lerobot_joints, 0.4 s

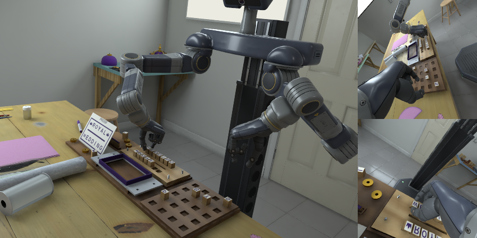R joints 12 83 -102 64 117 -106 -124, 409 -88 58, -5 -13 -99, -100 1 5, 10, tips 15 30 124, 15 65 126, 7 44 65, -10 41 58, -22 42 52. L joints 74 68 -58 91 100 -102 -55, 416 331 184, 0 0 -100, -31 95 0, 13, tips 15 -27 124, 15 -67 126, 7 -44 74, -10 -40 66, -21 -39 59. Torso joints 488. Base. Camera 1062 742 530, -66 -69 -32, -74 66 10
{"right_j1.pos": 12.2, "right_j2.pos": 83.3, "right_j3.pos": -101.9, "right_j4.pos": 64.0, "right_j5.pos": 116.8, "right_j6.pos": -105.7, "right_j7.pos": -123.9, "right_grip.pos": 10, "right_thumb_x.pos": 15.0, "right_thumb_y.pos": 30.0, "right_thumb_z.pos": 124.4, "right_index_x.pos": 15.4, "right_index_y.pos": 64.8, "right_index_z.pos": 126.1, "right_middle_x.pos": 6.6, "right_middle_y.pos": 44.2, "right_middle_z.pos": 64.8, "right_ring_x.pos": -9.9, "right_ring_y.pos": 41.2, "right_ring_z.pos": 57.6, "right_little_x.pos": -22.0, "right_little_y.pos": 41.6, "right_little_z.pos": 52.1, "left_j1.pos": 74.1, "left_j2.pos": 67.7, "left_j3.pos": -57.8, "left_j4.pos": 91.3, "left_j5.pos": 99.7, "left_j6.pos": -101.7, "left_j7.pos": -55.1, "left_grip.pos": 14, "left_thumb_x.pos": 15.1, "left_thumb_y.pos": -26.8, "left_thumb_z.pos": 124.2, "left_index_x.pos": 15.1, "left_index_y.pos": -66.8, "left_index_z.pos": 125.7, "left_middle_x.pos": 6.6, "left_middle_y.pos": -43.8, "left_middle_z.pos": 73.9, "left_ring_x.pos": -9.9, "left_ring_y.pos": -40.4, "left_ring_z.pos": 65.8, "left_little_x.pos": -21.2, "left_little_y.pos": -39.2, "left_little_z.pos": 59.4, "t1.pos": 488.1, "forward.pos": 0.0, "left.pos": 0.0, "turn_left.pos": 0.0}

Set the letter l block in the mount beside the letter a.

{"right_j1.pos": 30.5, "right_j2.pos": 84.2, "right_j3.pos": -99.6, "right_j4.pos": 74.2, "right_j5.pos": 119.7, "right_j6.pos": -100.3, "right_j7.pos": -114.0, "right_grip.pos": 12, "right_thumb_x.pos": 15.1, "right_thumb_y.pos": 28.0, "right_thumb_z.pos": 124.4, "right_index_x.pos": 15.4, "right_index_y.pos": 66.3, "right_index_z.pos": 125.1, "right_middle_x.pos": 6.6, "right_middle_y.pos": 41.4, "right_middle_z.pos": 69.9, "right_ring_x.pos": -9.9, "right_ring_y.pos": 40.2, "right_ring_z.pos": 63.9, "right_little_x.pos": -21.1, "right_little_y.pos": 39.6, "right_little_z.pos": 55.6, "left_j1.pos": 74.1, "left_j2.pos": 67.7, "left_j3.pos": -57.8, "left_j4.pos": 91.5, "left_j5.pos": 99.6, "left_j6.pos": -101.7, "left_j7.pos": -55.0, "left_grip.pos": 14, "left_thumb_x.pos": 15.3, "left_thumb_y.pos": -26.8, "left_thumb_z.pos": 124.2, "left_index_x.pos": 15.0, "left_index_y.pos": -66.5, "left_index_z.pos": 125.7, "left_middle_x.pos": 6.6, "left_middle_y.pos": -43.9, "left_middle_z.pos": 74.1, "left_ring_x.pos": -9.9, "left_ring_y.pos": -40.9, "left_ring_z.pos": 65.4, "left_little_x.pos": -20.9, "left_little_y.pos": -39.1, "left_little_z.pos": 59.5, "t1.pos": 488.5, "forward.pos": 0.0, "left.pos": 0.2, "turn_left.pos": 0.0}
